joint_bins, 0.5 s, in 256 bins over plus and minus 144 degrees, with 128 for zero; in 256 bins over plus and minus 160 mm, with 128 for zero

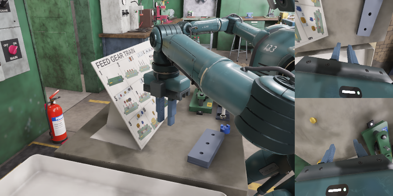R joints 113 58 -106 109 -77 90 -22, 428 -270 950, -1 0 -100, -94 33 1, 58. L joints 108 67 -91 117 -76 101 -60, 380 289 987, -1 0 -100, -93 37 0, 22. Torso joints 316. Base. Camera 260 812 1274, 29 -88 -39, -95 -30 -2

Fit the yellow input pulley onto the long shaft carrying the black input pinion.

123 113 127 101 130 126 129 134 128 128 128 128 128 128 128 50 128 128 128 128
